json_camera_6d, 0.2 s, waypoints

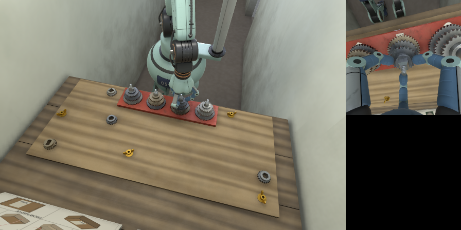R 30 -58 853, -3 60 80, 57 67 -48, 39, tips 0 -30 133, 27 13 133, -20 12 129. Base. Camera 730, 3 -59 -81
{"arm": {"position": [0.030, -0.058, 0.853], "rotation": [0.819, -0.443, 0.365, 0.573, 0.668, -0.475], "gripper": 0.039, "thumb": [0.000, -0.030, 0.133], "index": [0.027, 0.013, 0.133], "middle": [-0.020, 0.012, 0.129]}, "base": [0.000, 0.000, 0.000]}

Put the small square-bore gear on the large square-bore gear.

{"arm": {"position": [0.026, -0.077, 0.826], "rotation": [0.821, -0.441, 0.362, 0.570, 0.668, -0.478], "gripper": 0.047, "thumb": [0.000, -0.032, 0.132], "index": [0.028, 0.016, 0.133], "middle": [-0.026, 0.015, 0.132]}, "base": [0.000, 0.000, 0.000]}
